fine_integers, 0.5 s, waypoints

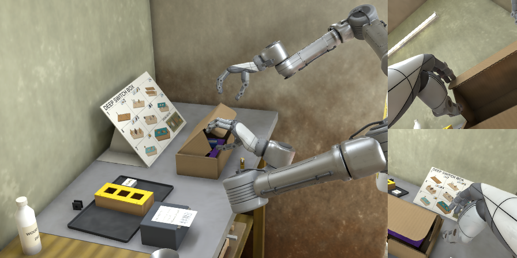R 719 -282 1109, 23 39 -89, 94 16 31, 51, tips 13 17 134, 25 85 135, 7 85 135, -12 85 131. L 663 -27 1051, 93 8 -36, -36 -6 -93, 58, tips 12 -13 134, 25 -87 136, 6 -89 135, -11 -89 131. Base. Camera 34 1345 1803, 42 -80 -43, -90 -44 -4
71920,-28181,110918,-18652,-23439,-7121,5134,1311,1701,13360,2505,8455,13539,654,8456,13519,-1181,8548,13092,66319,-2689,105119,-15534,13809,-9748,5845,1249,-1338,13393,2495,-8706,13551,649,-8900,13537,-1133,-8919,13121,0,0,0

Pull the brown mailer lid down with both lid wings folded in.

70806,-17979,114008,-21176,-25173,-5894,5131,1273,1681,13359,2510,8463,13541,653,8460,13515,-1179,8564,13095,66439,-2603,104933,-15586,13871,-9703,5569,1259,-1317,13393,2495,-8714,13452,634,-8365,13468,-1128,-8960,13122,-4,-1,-2
